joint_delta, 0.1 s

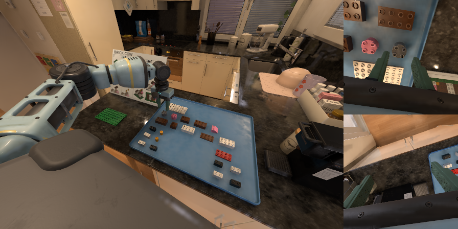R joints 4 118 45 135 128 -89 59, 289 -285 1168, 0 0 -100, 0 100 0, 110. L joints 113 47 -99 80 94 -83 34, 566 333 972, 0 -1 -100, -1 100 -1, 43. Torso joints 463. Base. Head 30 43. Camera 150 41 1385, 64 36 -68, 49 -87 0

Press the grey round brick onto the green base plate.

R500501500500500500500500 L498500500501498503501500 B500500500
